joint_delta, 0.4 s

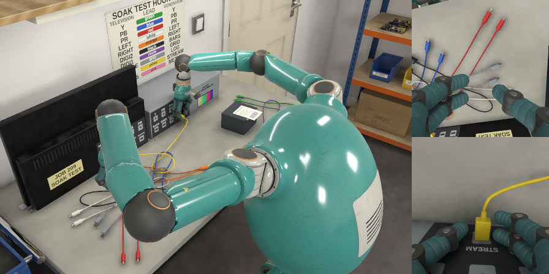R joints 101 46 -78 62 93 -82 -60, 634 -180 899, 5 1 -100, -13 99 1, 28, tips 0 -23 146, 12 23 147, -12 22 147. L joints 104 119 -69 125 114 -89 -71, 343 394 1069, 12 -4 -99, 25 97 -1, 26, tips 0 22 146, 12 -21 147, -12 -21 147. Torso joints 442. Base. Camera -340 873 1785, 51 -64 -57, -78 -63 1

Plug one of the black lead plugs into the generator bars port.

R536569487643520479654498t500500500i500498500m500499500 L500500500500500500500499t500500500i500500500m500500500
